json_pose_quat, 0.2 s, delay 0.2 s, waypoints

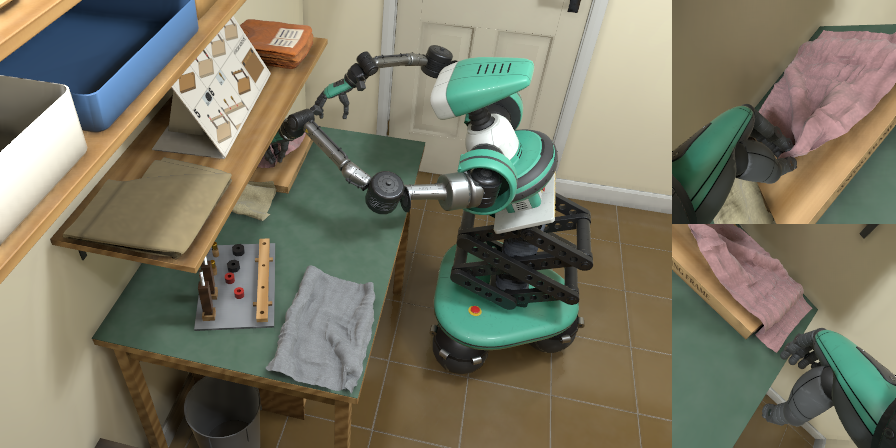R 681 -127 65, 4 1 -100, 97 22 4, 65, tips 15 7 125, 21 86 125, 4 87 125, -12 88 121, -28 90 109. L 788 165 69, 4 0 -100, -94 34 -4, 0, tips 15 -37 125, 23 -51 126, 5 -49 127, -12 -47 122, -28 -80 109. Base. Camera 197 1711 1286, 18 -72 -67, -97 -25 0
{"right": {"position": [0.681, -0.127, 0.065], "rotation": [0.012, 0.625, 0.780, 0.018], "gripper": 0.065, "thumb": [0.015, 0.007, 0.125], "index": [0.021, 0.086, 0.125], "middle": [0.004, 0.087, 0.125], "ring": [-0.012, 0.088, 0.121], "little": [-0.028, 0.090, 0.109]}, "left": {"position": [0.788, 0.165, 0.069], "rotation": [0.017, -0.573, 0.819, -0.014], "gripper": 0.000, "thumb": [0.015, -0.037, 0.125], "index": [0.023, -0.051, 0.126], "middle": [0.005, -0.049, 0.127], "ring": [-0.012, -0.047, 0.122], "little": [-0.028, -0.080, 0.109]}, "base": [0.000, 0.000, 0.000]}

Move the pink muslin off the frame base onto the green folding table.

{"right": {"position": [0.697, -0.120, 0.061], "gripper": 0.086, "thumb": [0.015, -0.003, 0.125], "index": [0.021, 0.096, 0.125], "middle": [0.004, 0.097, 0.125], "ring": [-0.012, 0.097, 0.121], "little": [-0.028, 0.097, 0.106]}, "left": {"position": [0.788, 0.164, 0.069], "rotation": [0.017, -0.577, 0.817, -0.013], "thumb": [0.018, -0.061, 0.116], "index": [0.020, -0.039, 0.120], "middle": [0.005, -0.041, 0.122], "little": [-0.027, -0.078, 0.109]}}
